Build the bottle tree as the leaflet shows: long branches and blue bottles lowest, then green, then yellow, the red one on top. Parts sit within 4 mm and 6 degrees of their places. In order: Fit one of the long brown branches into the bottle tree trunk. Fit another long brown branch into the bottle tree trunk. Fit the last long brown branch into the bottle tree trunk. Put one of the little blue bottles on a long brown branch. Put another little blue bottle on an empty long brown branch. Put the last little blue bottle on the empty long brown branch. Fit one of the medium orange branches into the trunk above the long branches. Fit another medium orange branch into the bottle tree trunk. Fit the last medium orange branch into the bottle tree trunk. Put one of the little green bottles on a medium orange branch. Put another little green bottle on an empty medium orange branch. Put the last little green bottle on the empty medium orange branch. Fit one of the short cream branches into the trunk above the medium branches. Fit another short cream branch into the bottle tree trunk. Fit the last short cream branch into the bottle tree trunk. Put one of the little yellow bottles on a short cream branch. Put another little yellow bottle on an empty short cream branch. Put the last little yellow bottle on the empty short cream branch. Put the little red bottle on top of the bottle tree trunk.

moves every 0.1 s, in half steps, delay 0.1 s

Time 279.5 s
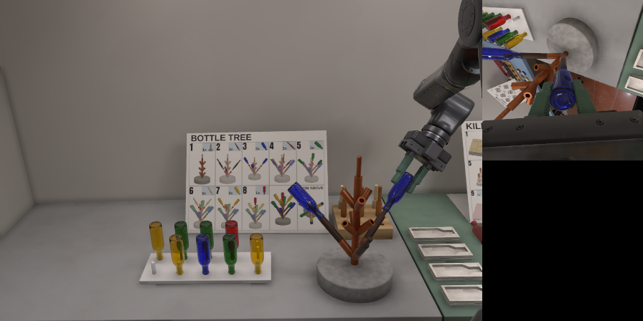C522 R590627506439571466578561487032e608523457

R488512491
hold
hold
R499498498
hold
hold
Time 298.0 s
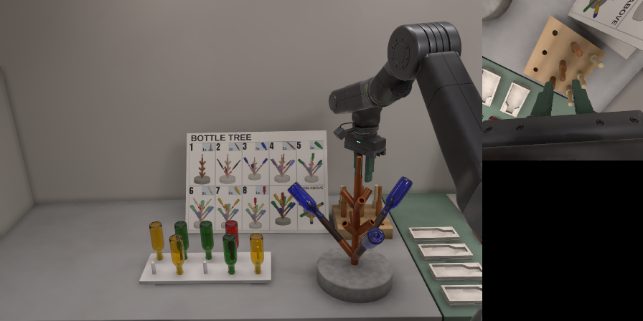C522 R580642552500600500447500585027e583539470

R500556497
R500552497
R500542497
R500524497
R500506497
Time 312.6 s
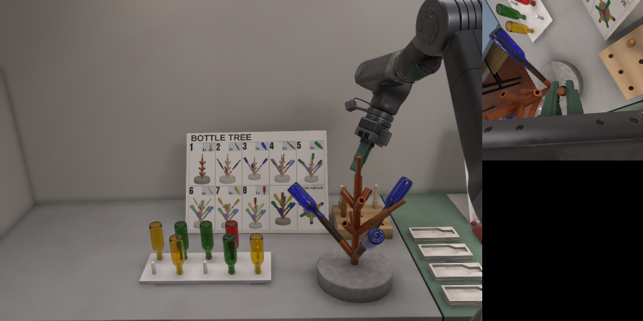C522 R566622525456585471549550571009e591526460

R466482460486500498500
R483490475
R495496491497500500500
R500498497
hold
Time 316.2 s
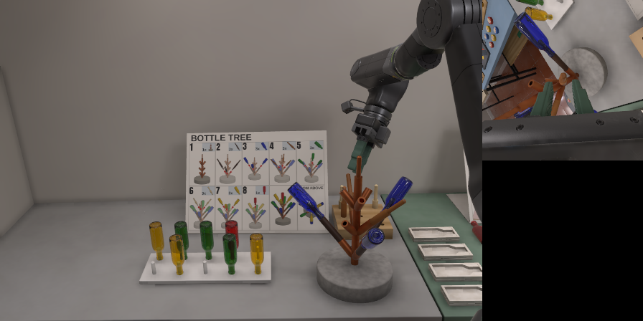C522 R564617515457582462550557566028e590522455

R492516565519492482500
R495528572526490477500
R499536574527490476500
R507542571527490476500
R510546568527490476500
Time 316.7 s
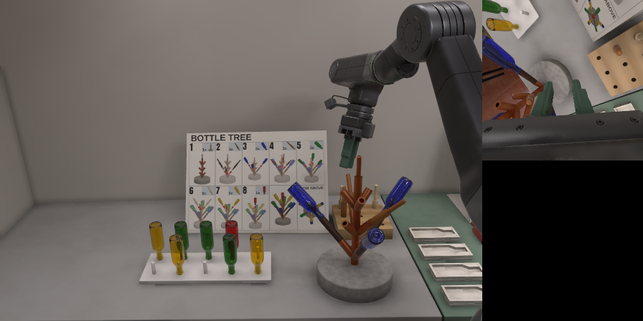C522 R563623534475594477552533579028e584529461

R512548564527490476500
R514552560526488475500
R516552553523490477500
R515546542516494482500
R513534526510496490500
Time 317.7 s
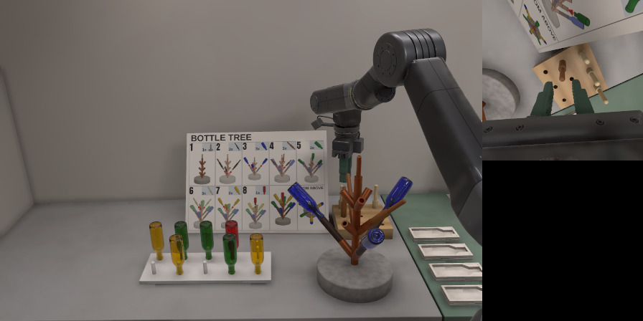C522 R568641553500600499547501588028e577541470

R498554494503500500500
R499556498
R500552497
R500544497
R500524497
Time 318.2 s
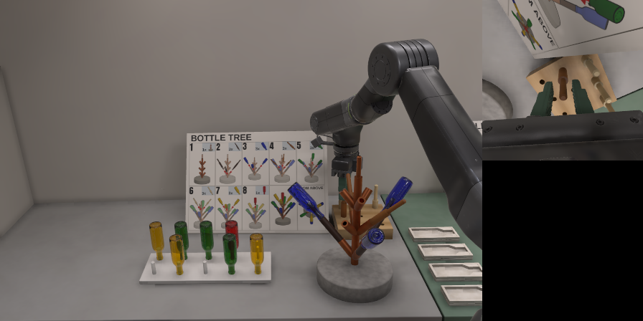C522 R567655553500600501547499588028e575546474

hold
hold
R500496497500500500473
hold
hold
hold
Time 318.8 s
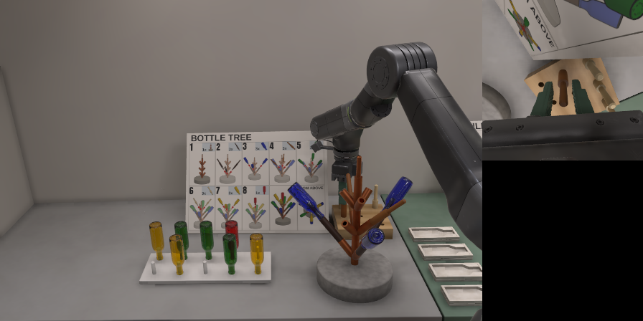C522 R568657553500600501547499588028e575548475

hold
hold
R499494498
R499478498
R500458497
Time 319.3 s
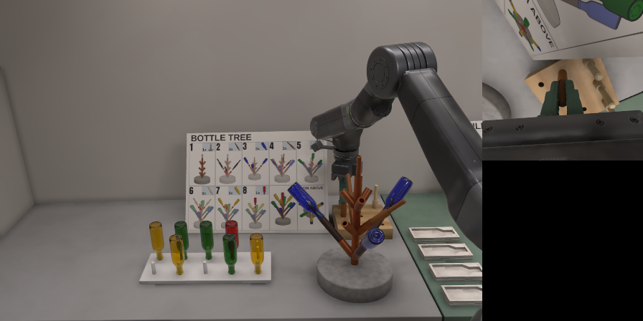C522 R567657553500600501547500588009e575548475

R500448497
R500450497
R500468497
hold
hold
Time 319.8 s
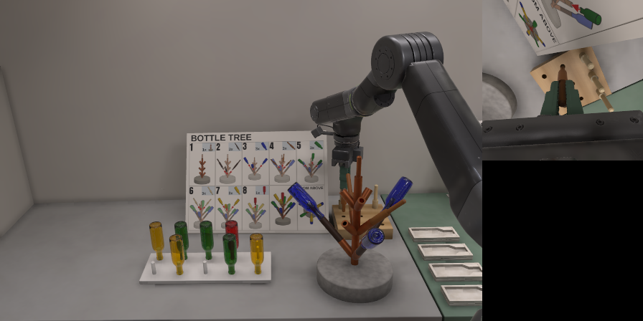C522 R568646553500600501547499588009e576543471

hold
R490474490502500499500
R478448479502500496500
R463428463507496489500
R452424451509494483500
R443424443511494479500
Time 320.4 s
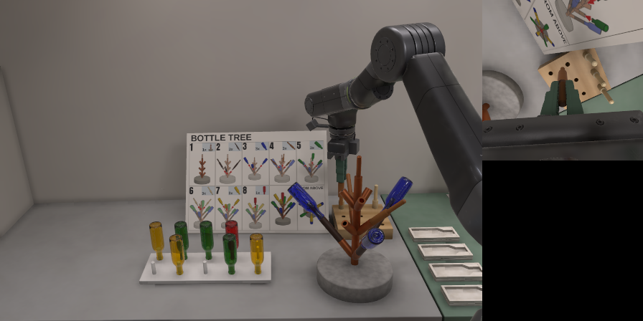C522 R563638549503600503546496588009e574537466

R444430438511494479500
R444434432511494479500
R445436426510494477500
R447442422512494476500
R449448418512494476500
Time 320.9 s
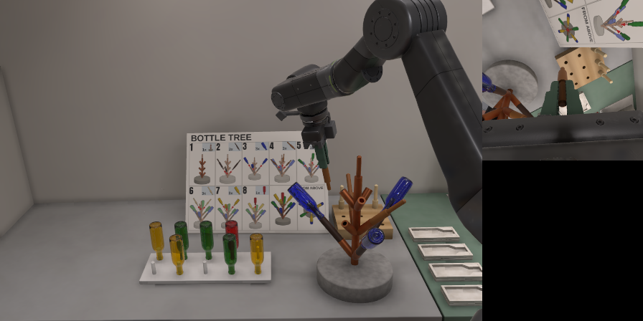C522 R548619532523596514539478590009e565523446

R451454411510494477500
R454458406509494475500
R462468403509496475500
R467478399509496475500
R476492394509494475500
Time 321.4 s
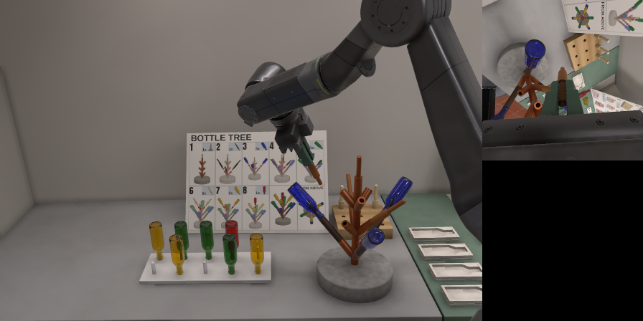C522 R535608508543587525527461588009e559515428

R487504393508494478500
R504522395506496482500
R516536404505498486500
R525542432503500490500
R525538460
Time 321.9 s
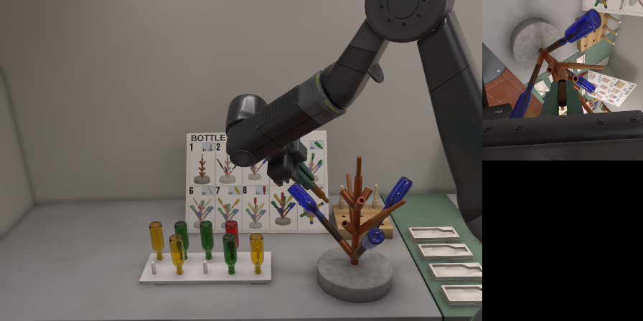C522 R533611481557575534515451586009e556512414

R518524484
hold
hold
R502498499
hold
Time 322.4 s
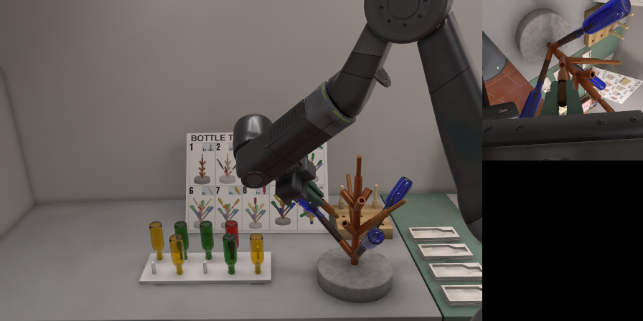C522 R537616476558574533514450586009e555512413

hold
R503500500
hold
hold
R504498499
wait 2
R510510503500500500504
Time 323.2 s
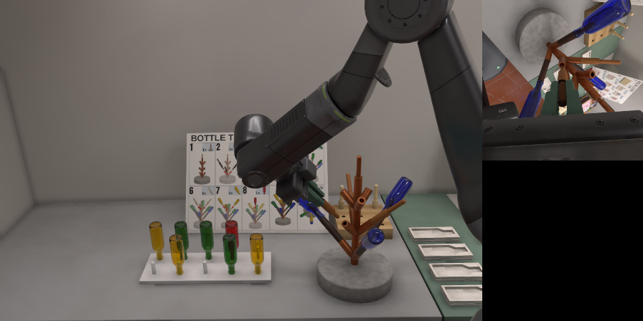C522 R537616476558574533514450586009e555512413

R519520505
R522524508
R520522510
R519520508
R515516506
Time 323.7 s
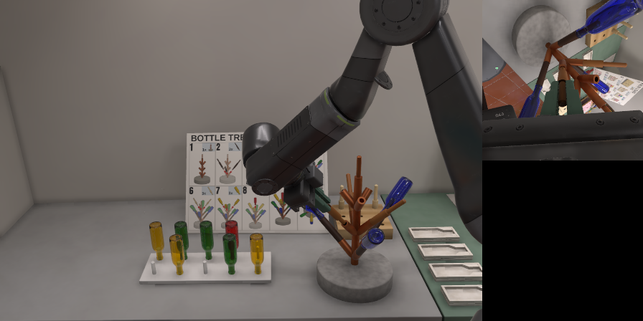C522 R541622478558574533514450586010e555513415

R518518506
R519520508
R519518508
R513514507
R510508503
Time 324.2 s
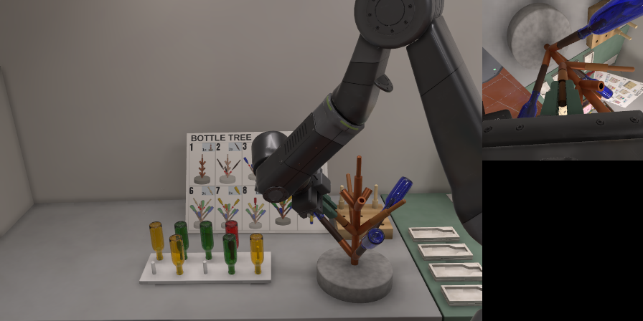C522 R545627480558574533514450586010e554514418

hold
hold
R503500500
hold
hold
hold
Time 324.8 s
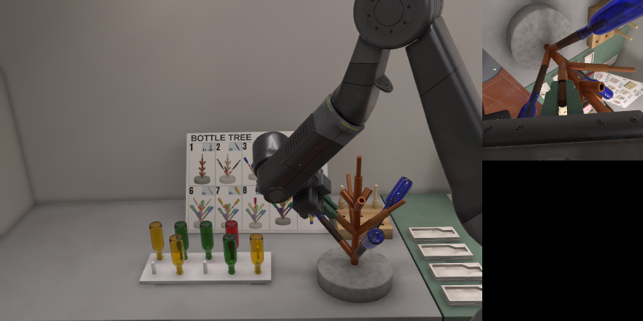C522 R546627481558574533514450586010e554515419

R502498499
hold
hold
hold
R502500499500500500518
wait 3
R503498500
hold
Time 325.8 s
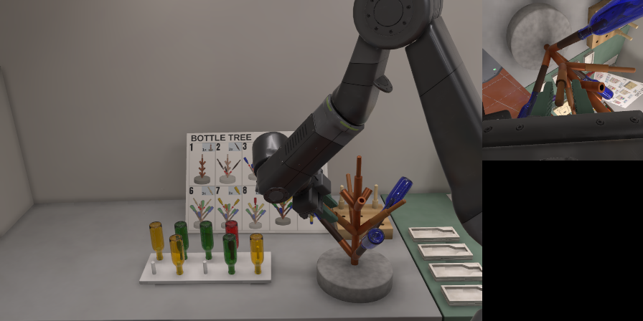C522 R546627481558574533514451586028e554515419

R502498499
R494488492
R480474485
R471460479
R464452477
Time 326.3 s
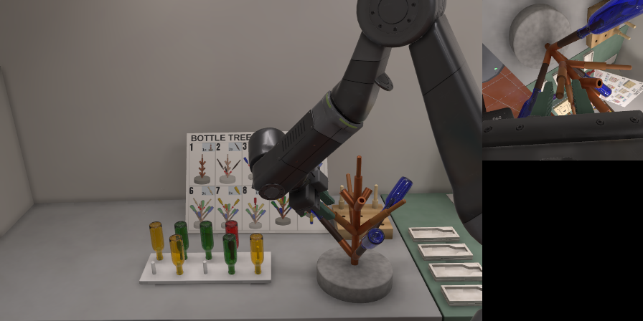C522 R543624479558574533514451586028e554514417

R460464488
R456488509500500503500
R445512530496500511500
R429526545490502520500
R419534553487502525500
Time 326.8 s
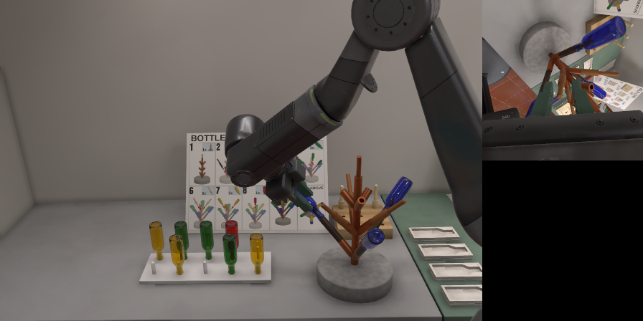C522 R531619479555577532516452586028e552515416

R413536555487502528522
R413536555485502530500
R412536553485502530500
R412534553485502530500
R412534553486504531500
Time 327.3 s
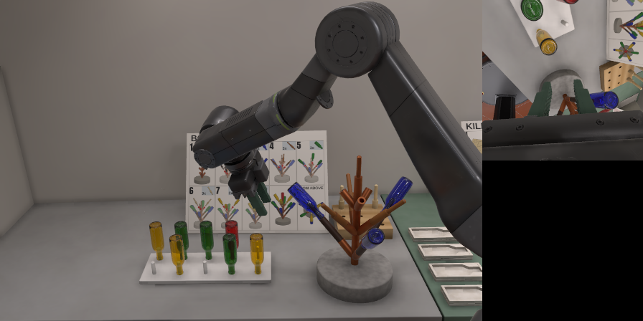C522 R506630495533593518529472592044e542526428

R412534553486504531500
R411532552485502530500
R411532552484502528500
R413532551485504527500
R425530544489502521500
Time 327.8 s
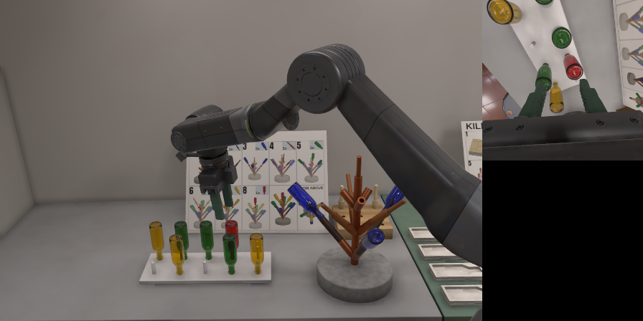C522 R481639510508600504536494593050e534542441

R443524532495500514500
R468514517498502507500
R489504506
R500500500
hold
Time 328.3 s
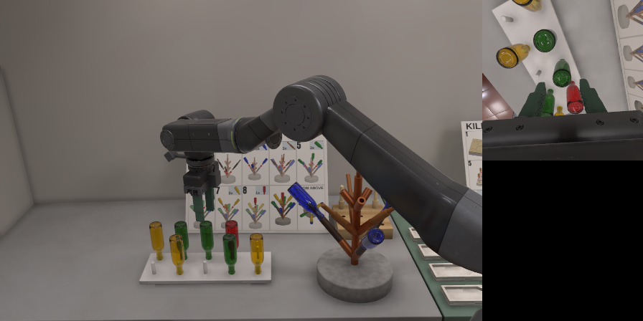C522 R471643516500600499538501593050e528557448

hold
R502510499
R500528497503498500500
R500544497
R500550497
R502550499
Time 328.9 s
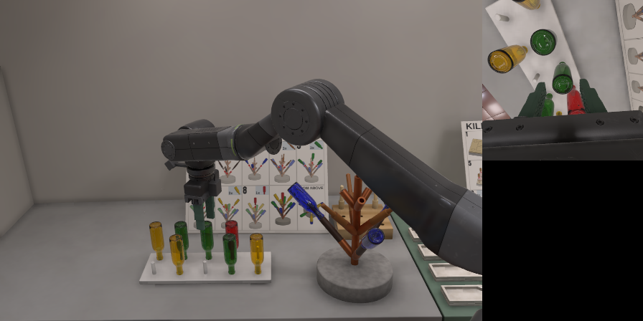C522 R470649516500600501537500593050e527558449

R502544499
R502528499
R502512499
hold
R502498499500500500460
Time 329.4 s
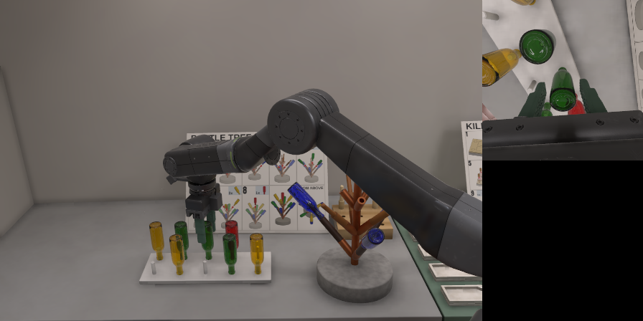C522 R470659516500600501537500593050e526563450

R502498499500500500460
R502498499500500500460
hold
R502498499500500500460
R502498499500500500468
hold
R502482499
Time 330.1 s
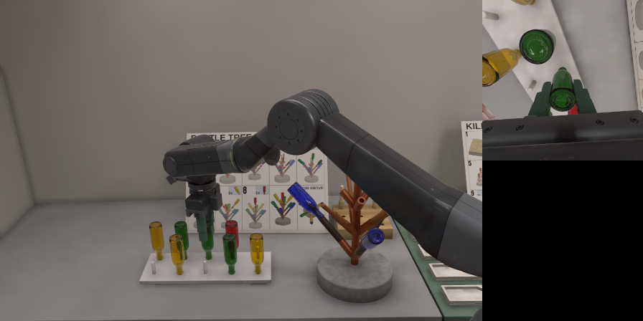C522 R470659516500600500537500593032e526563450

R502458499
R502440499
R502438499
R502454499
R502480499
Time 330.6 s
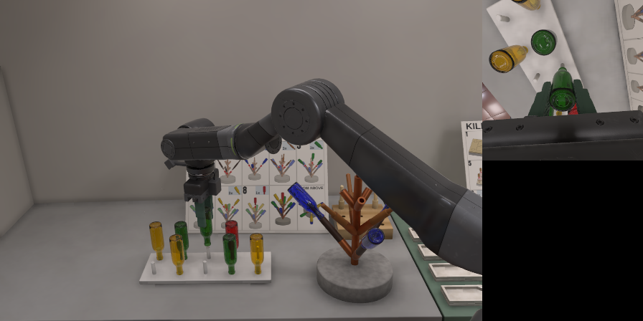C522 R470647516500600501537500593032e527558449

hold
R502498499
hold
R502482496
R499462493502500499500
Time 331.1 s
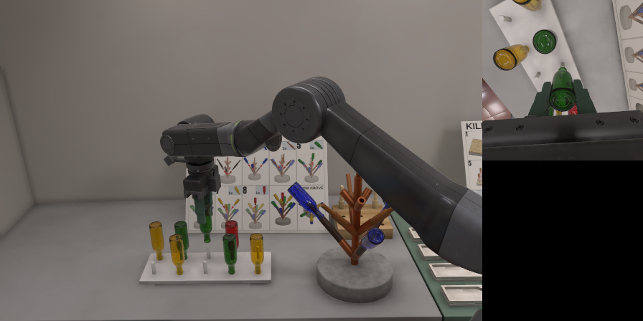C522 R470646516500600500537500593032e528557448

R505438481505500493500
R513422465509500485500
R528418448513498477500
R542426440515498473500
R555434437513498472500
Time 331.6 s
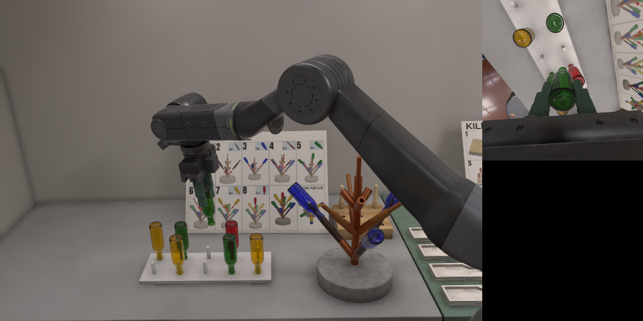C522 R474628507512599508535488593032e529546440

R564440435513498472500
R570448437513498472500
R573452435515498473500
R578456437515498473500
R580458437513498472500
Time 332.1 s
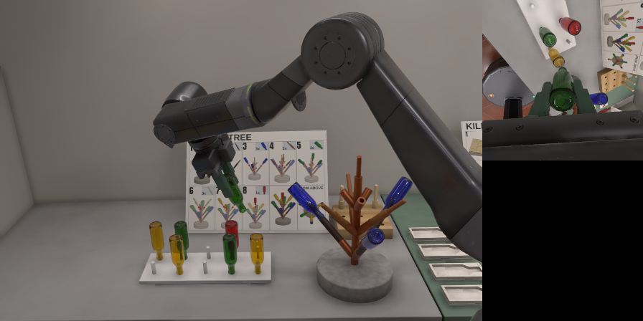C522 R492614490535591522528468590032e537529425

R582462439511498471500
R582466439512498473500
R584468439512498473500
R586470441512498476500
R576476451508500481500
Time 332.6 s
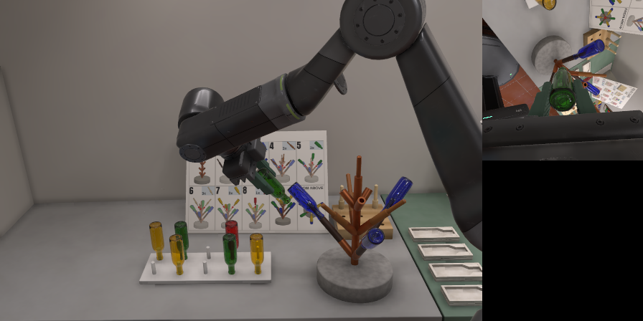C522 R513604474555577533516452586032e547516412

R558484464504500489500
R534494479
R515498490
hold
hold
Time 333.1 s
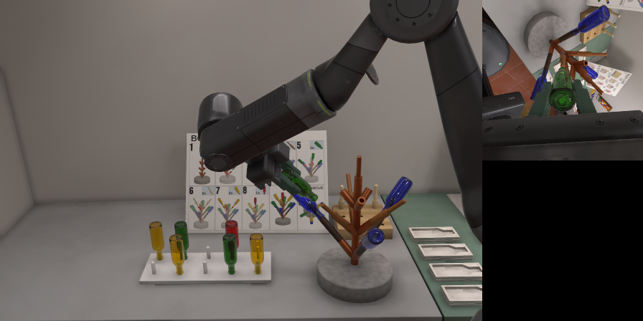C522 R524602467560572535512448585032e554511406

R510508503500500500504
R518516506
R521520511
R521520511
R519518508
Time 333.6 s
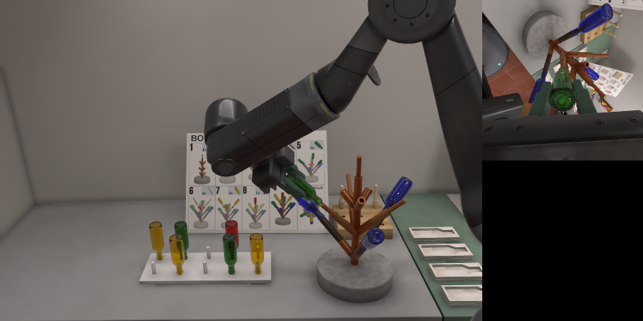C522 R526605469560572535512448585032e554511408

R515514506500500503500
R515514506
R518516506
R520520510
R523524510
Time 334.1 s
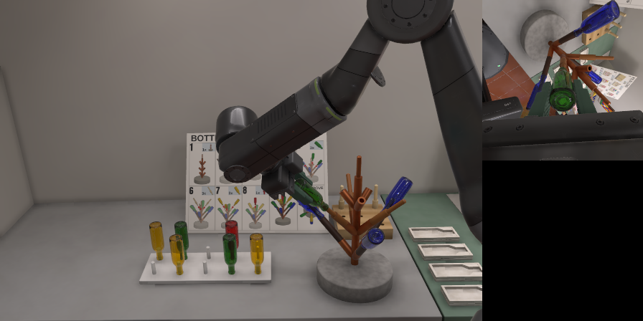C522 R531610472559573535513449585032e555511409

R524524512
R521522511
R517518509
R512512506
R508506501
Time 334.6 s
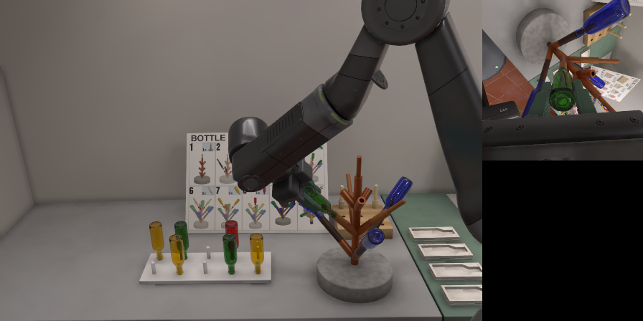C522 R536616475559573535513449585032e554512412

hold
hold
hold
R503498500500500500500
hold
hold
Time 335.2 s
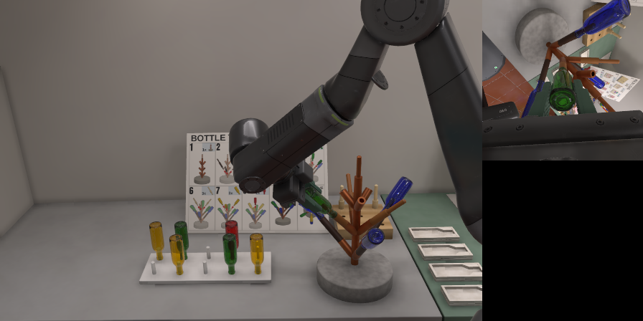C522 R536616475559572535513448585032e554512412

hold
R503500500500500500518
hold
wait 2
R503498498
R493486491
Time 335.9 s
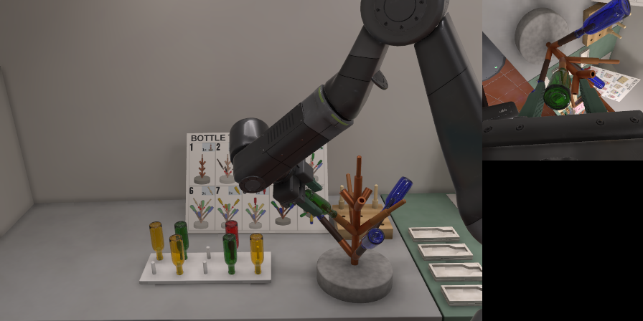C522 R536616475559572535513448585050e554513413

R479470483
R468460479
R464456480
R460466498498502504500
R455482520499506511500
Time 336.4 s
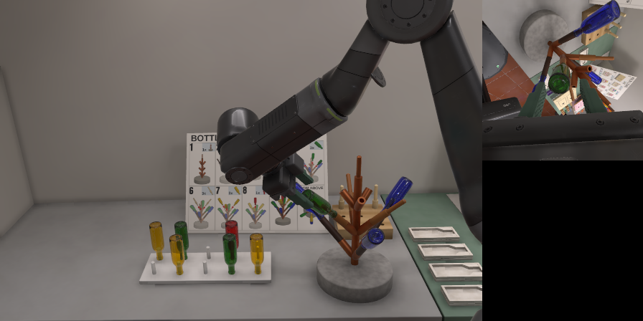C522 R531610472559572535513448585050e555511409

R448502538498510520500
R442514546495514526500
R440524547495516532500
R442530546495516532500
R444536542495516532500
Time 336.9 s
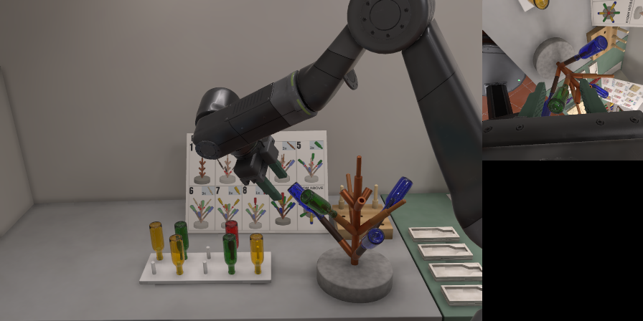C522 R515610480547584527531456584050e550516415

R446544538492518532500
R449550535492518532500
R450552534491518530500
R449554529489518531500
R453558527488518530500
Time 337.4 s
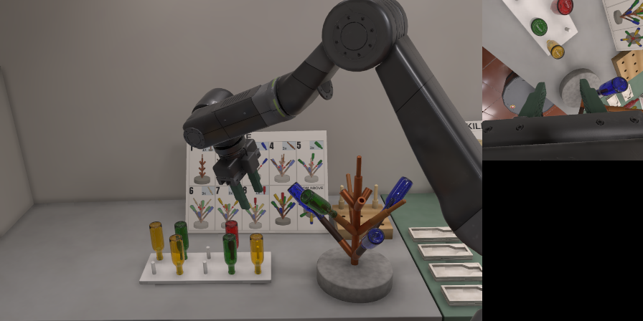C522 R500622491525596514554474580050e544524426

R456560525489520529500
R458564520488520527500
R467560516489514521500
R476550511493508513500
R487530505498504507500
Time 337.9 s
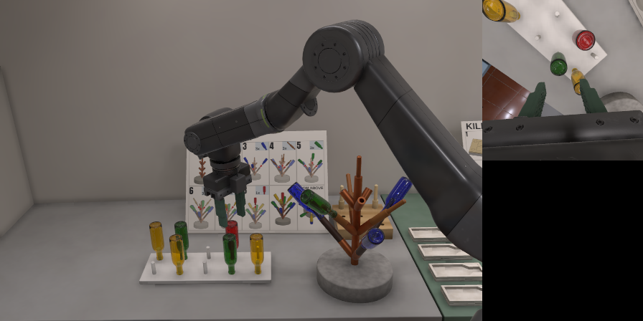C522 R488639497503600501571497571050e539534436

R496512501
hold
hold
R502518499
R503538500501500502500
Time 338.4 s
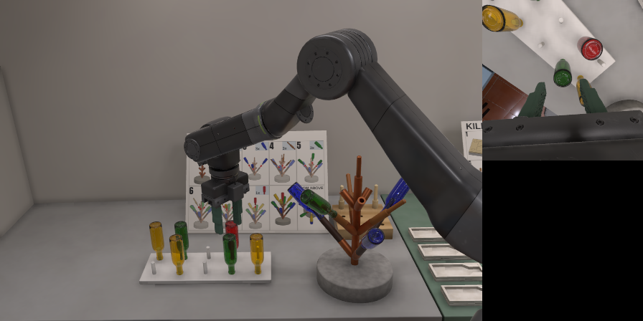C522 R486643498500600500572500569050e537536438

R503550500
R503550498
R502548499
R502540499
R502524499
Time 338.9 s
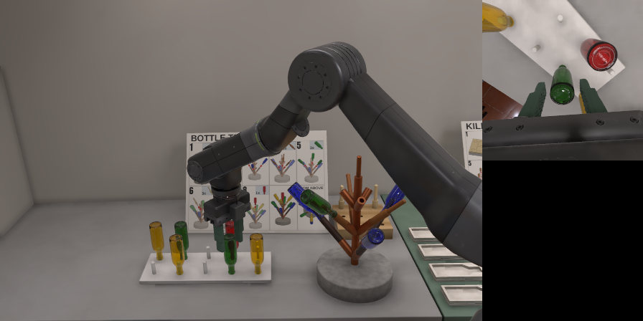C522 R486657498500600500572500569050e534542441

hold
hold
R502496499500500500460
R502498499500500500460
R502498499500500500460
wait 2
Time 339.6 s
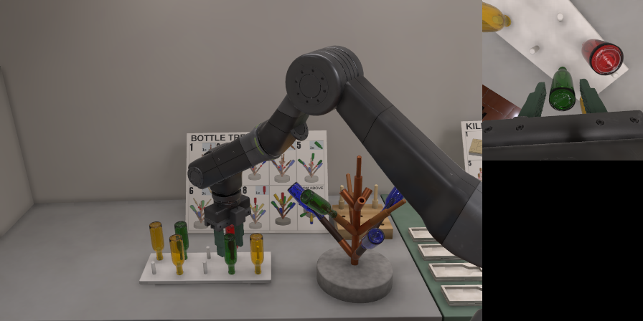C522 R486659498500600500572500569050e533543441

R502498499500500500466
R502494499
R500474500
R500450500
R502438499
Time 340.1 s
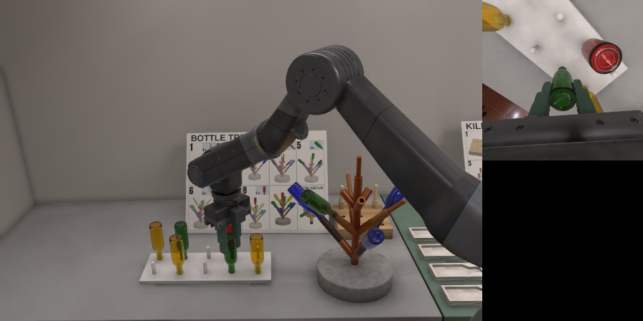C522 R486657498500600500572500569032e533542441

R502442499
R502464499
hold
hold
hold
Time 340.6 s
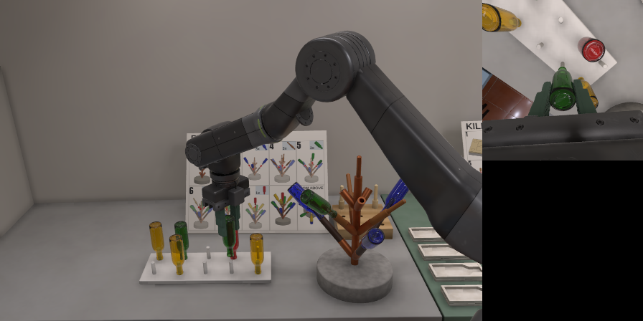C522 R486646498500600500572500569032e537537439

hold
R506472498
R512442496
R525416490502504503500
R539406485505508506500
R551404481506512511500
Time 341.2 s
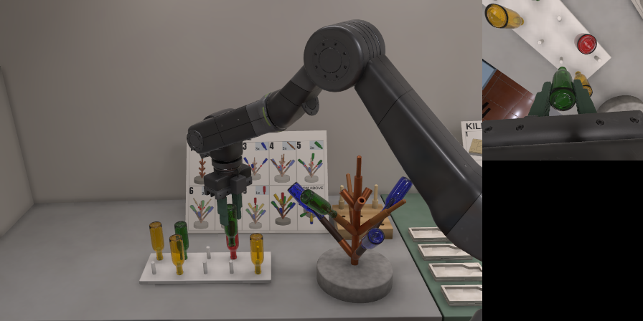C522 R488636497499600501573500569032e541531435

R561410478507516515500
R570418476508520517500
R577424475508520519500
R581432474508520519500
R586438473506520518500
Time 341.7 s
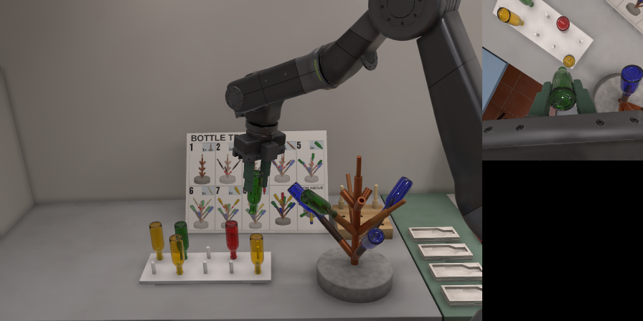C522 R505613491485599509582507557032e563511422

R590446473505518519500
R595452472505518519500
R597460472505520519500
R599466471503520520500
R601474470503518520500
